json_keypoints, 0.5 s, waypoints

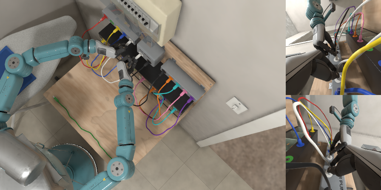R 768 23 265, 89 9 -45, 8 93 35, 0, tips 15 38 125, 17 53 126, 7 44 69. L 784 103 266, 89 -15 -44, -1 94 -35, 0, tips 15 -37 125, 17 -53 126, 7 -44 69. Base. Camera 466 -335 1486, 17 17 -97, 71 -71 0
{"right": {"points": [661.7, 12.1, 319.0, 767.4, 14.1, 261.3, 768.9, 32.8, 268.2], "thumb": [15.1, 37.9, 124.9], "index": [17.2, 53.3, 126.2], "middle": [6.5, 44.0, 69.3]}, "left": {"points": [677.1, 121.0, 318.0, 783.4, 112.1, 262.0, 783.6, 93.3, 269.0], "thumb": [14.5, -36.9, 125.4], "index": [16.7, -53.1, 126.0], "middle": [6.6, -44.0, 69.3]}, "base": [0.0, 0.0, 0.000]}

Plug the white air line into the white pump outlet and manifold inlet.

{"right": {"points": [679.8, 7.2, 311.3, 788.1, 6.8, 258.7, 789.8, 25.5, 265.8], "thumb": [15.8, 47.9, 122.0], "index": [18.2, 43.8, 123.2], "middle": [6.6, 44.0, 68.7]}, "left": {"points": [692.9, 122.0, 308.6, 802.2, 115.7, 258.5, 802.5, 96.9, 265.5], "thumb": [15.8, -47.6, 122.4], "index": [18.2, -42.5, 122.4], "middle": [6.6, -44.0, 69.4]}, "base": [-0.3, 0.0, 0.000]}
